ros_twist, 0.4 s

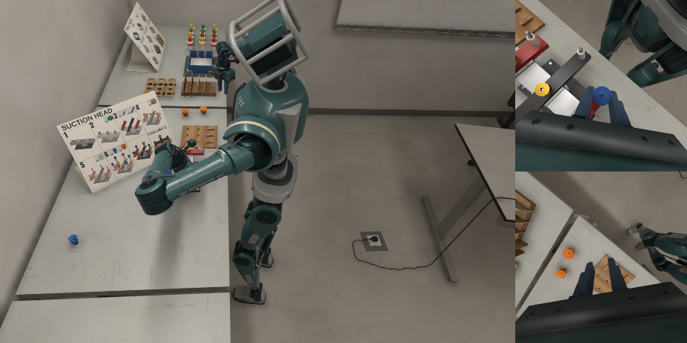R 322 -410 1044, 1 0 -100, -93 37 -1, 25. L 278 98 970, -39 -42 -82, -72 69 -1, 28. Base. Camera -84 974 1970, 9 -69 -72, -97 -21 7

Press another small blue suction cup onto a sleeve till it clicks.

right_twist: {linear: {x: 0.000, y: 0.000, z: 0.000}, angular: {x: 0.00, y: 0.00, z: 0.00}}
right_gripper: {position: 0.025}
left_twist: {linear: {x: 0.000, y: 0.000, z: -0.005}, angular: {x: -0.01, y: -0.01, z: 0.00}}
left_gripper: {position: 0.040}
cmd_vel: {linear: {x: 0.000, y: 0.000}, angular: {z: 0.000}}
